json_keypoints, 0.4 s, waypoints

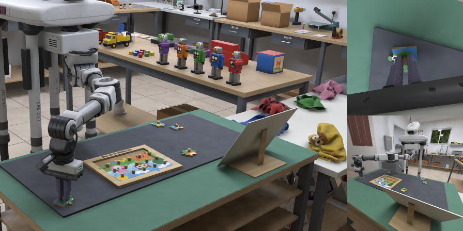R 714 -488 30, -1 0 -100, -94 -35 1, 10. Base. Camera 1732 -1289 750, -57 75 -33, 78 62 5
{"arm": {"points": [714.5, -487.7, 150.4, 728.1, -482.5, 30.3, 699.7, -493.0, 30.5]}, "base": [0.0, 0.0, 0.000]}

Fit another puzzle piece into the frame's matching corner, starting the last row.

{"arm": {"points": [714.8, -486.7, 169.5, 723.6, -483.1, 49.5, 704.4, -490.2, 49.6]}}
